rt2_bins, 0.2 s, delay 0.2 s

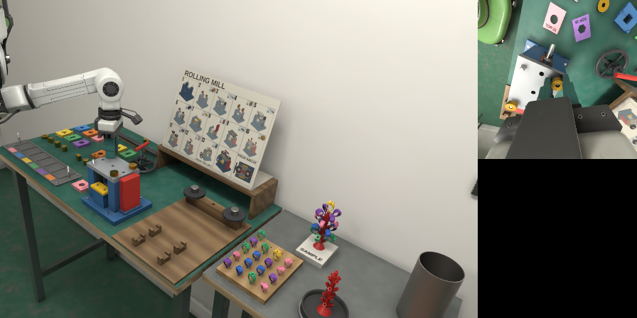R 694 163 157, 0 0 -100, 71 70 0, 22. Base. Camera 179 -851 741, 66 59 -46, 71 -70 12

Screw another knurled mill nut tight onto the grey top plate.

0 129 128 128 128 128 45 255 128 128 128
